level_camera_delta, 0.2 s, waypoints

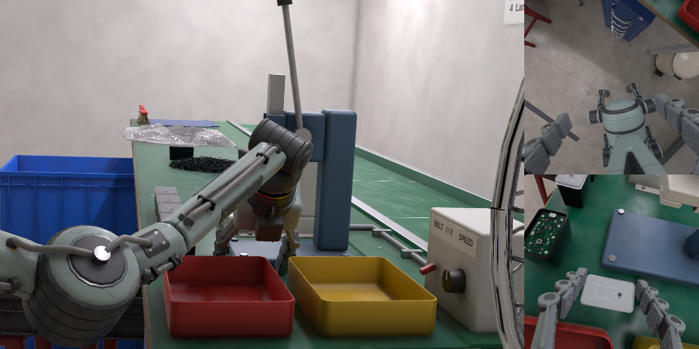R 0 290 1086, -11 77 63, 99 0 17, 74. L -410 33 1027, 0 100 0, 82 0 -58, 116. Camera 309, 1 15 99, 100 -5 0

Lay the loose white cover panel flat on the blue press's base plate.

R500494500500500500492 L500500500
